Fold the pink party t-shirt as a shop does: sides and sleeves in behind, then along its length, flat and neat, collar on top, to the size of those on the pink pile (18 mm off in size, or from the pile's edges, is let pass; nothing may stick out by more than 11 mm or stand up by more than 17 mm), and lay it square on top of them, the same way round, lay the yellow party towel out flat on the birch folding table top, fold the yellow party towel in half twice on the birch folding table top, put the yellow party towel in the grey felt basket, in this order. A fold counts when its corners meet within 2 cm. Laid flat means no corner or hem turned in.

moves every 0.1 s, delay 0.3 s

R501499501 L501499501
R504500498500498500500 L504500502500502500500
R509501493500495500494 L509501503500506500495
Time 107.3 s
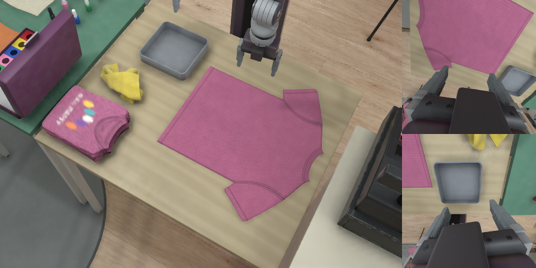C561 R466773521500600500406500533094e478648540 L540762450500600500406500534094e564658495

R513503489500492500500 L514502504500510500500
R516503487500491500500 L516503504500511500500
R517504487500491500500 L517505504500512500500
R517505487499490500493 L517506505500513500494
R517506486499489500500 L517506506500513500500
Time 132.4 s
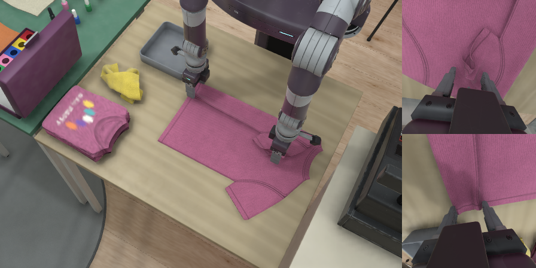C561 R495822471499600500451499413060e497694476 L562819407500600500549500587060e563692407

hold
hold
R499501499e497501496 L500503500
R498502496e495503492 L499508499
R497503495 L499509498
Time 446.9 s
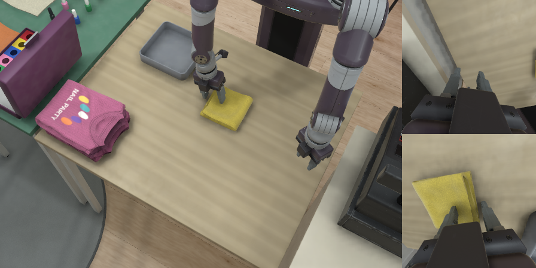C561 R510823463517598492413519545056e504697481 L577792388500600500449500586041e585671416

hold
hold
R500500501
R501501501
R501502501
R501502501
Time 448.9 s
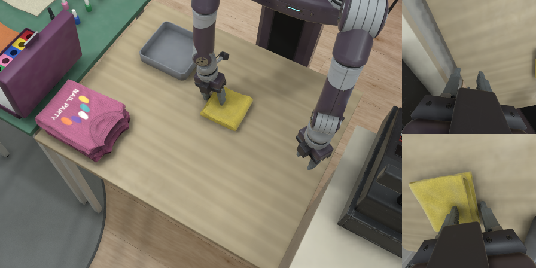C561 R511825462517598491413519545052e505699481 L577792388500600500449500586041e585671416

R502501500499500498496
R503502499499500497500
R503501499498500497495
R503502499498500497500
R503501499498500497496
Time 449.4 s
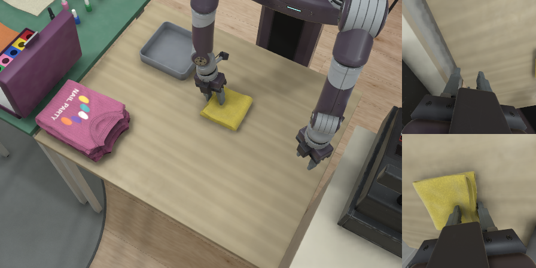C561 R512825462521597489414523545041e505700482 L577792388500600500449500586041e585671416

R503501500498500497500
hold
R501502500499500499497
hold
hold
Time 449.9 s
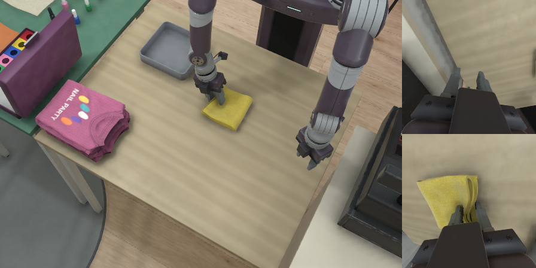C561 R513825461526596487415529544033e503701483 L577792388500600500449500586041e585671416

hold
hold
R501502500499501499500
R502501500499501498496
R503501500498500496500
R503501500497500495495
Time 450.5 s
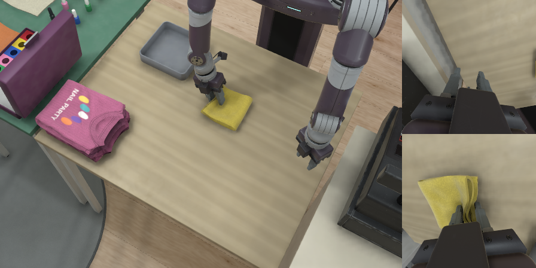C561 R513825461527595486415530543030e503701484 L577792388500600500449500586041e585671416

R502501499496500494500
R502501500496500493495
R503501499497500494500
R503501499498500496490
R503500499499500499490
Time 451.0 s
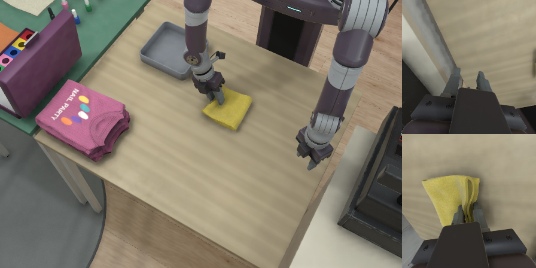C561 R514825461535592482418539542020e501703485 L577792388500600500449500586041e585671416

R502500500499500500493
R502501500500500500493
R501502501500500500494
R501502501500500500494
R501502501500500500494
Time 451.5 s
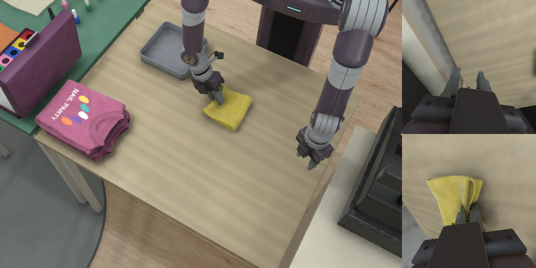C561 R515824460539590480420544541011e499704486 L577792388500600500449500586041e585671416

hold
hold
R501495501499501499500
R501491502
R500487502498501498500e496489500 Le501500500
R499483503498501498500e494486499 Le500501500
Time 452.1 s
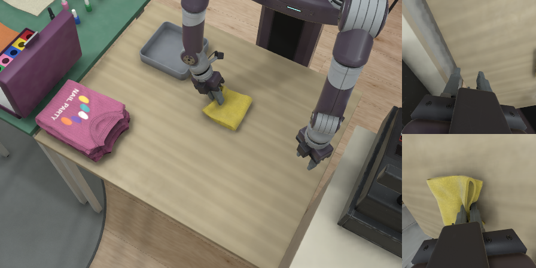C561 R515824460539590480420544541011e499704486 L577792388500600500449500586041e585671416

R499481504498500497500e493484500 Le500501500
R499480505498500497500e493484500 Le501501500
R498481505498500497500
R498482505
R498485506499500498500
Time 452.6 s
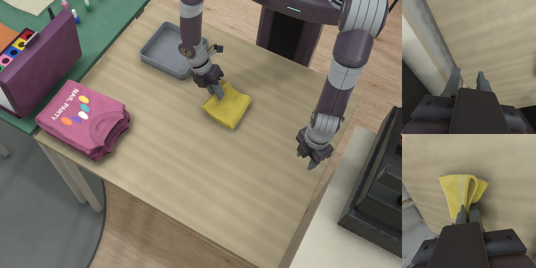C561 R515816461541588477422548541010e498698487 L577792388500600500449500586041e585671416

R498487506499500498500
R499492504
hold
R500500501500500499500
hold
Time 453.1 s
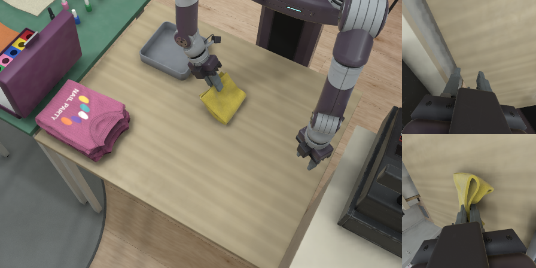C561 R514808463544586475423551540010e495690490 L577792388500600500449500586041e585671416

hold
R501499501
R501499501499500499500
hold
hold
hold
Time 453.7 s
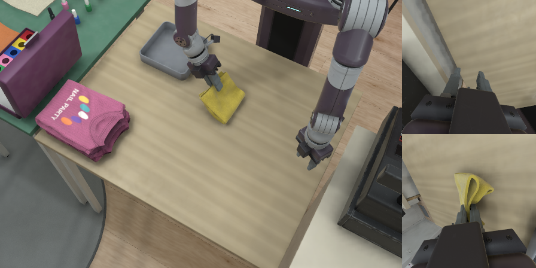C561 R514808463544586475424551540010e495690490 L577792388500600500449500586041e585671416

R500492503
R499486506499500498500
R499482509e493485503 Le501501500
R499481510499500497500e491484502 Le500502500
R498481511498500497500e492484505 Le500502500
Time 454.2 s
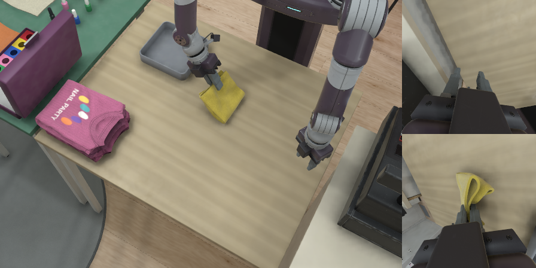C561 R513806464545586474424552540010e495689490 L577792387500600500449500586041e585671416

R498482512498500497500
R498483514498500497500
R497485516499500496500
R496487519
R495488521499500497500
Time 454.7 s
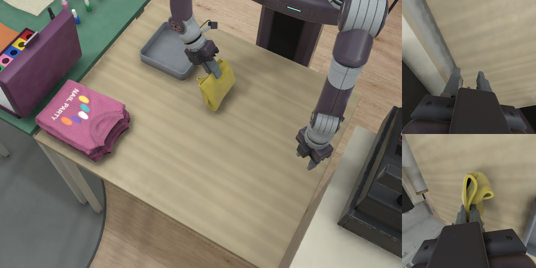C561 R512797469548583472426556538010e491681494 L577792388500600500449500586041e585671416

R495489524
R494490526499500498500
R492492528500500498500
R491493528500500497500
R490495526
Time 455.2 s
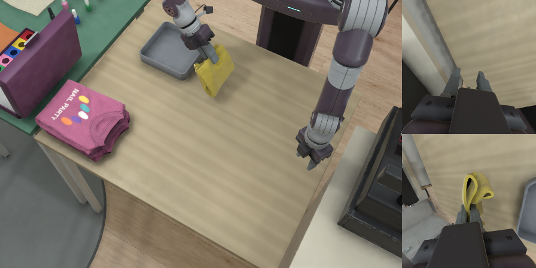C561 R510790479551580470429559538010e487675502 L577792388500600500449500586041e585671416

R490498525500500498500
R488499523
R487500522
R486500521501500500500
R485500520
